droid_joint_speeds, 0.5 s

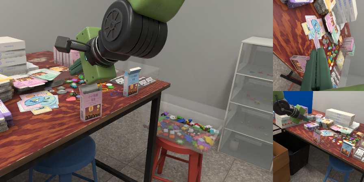R joints -11 46 109 32 -35 -100, 1013 111 161, 84 -15 -53, 50 -19 85, 0. Torso joints 605. Camera 565 505 340, 51 -79 -35, -82 -56 7

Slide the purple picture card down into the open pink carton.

[0.19, -0.13, -0.25, -0.39, 1.07, 0.26, 1.00, 0.000]
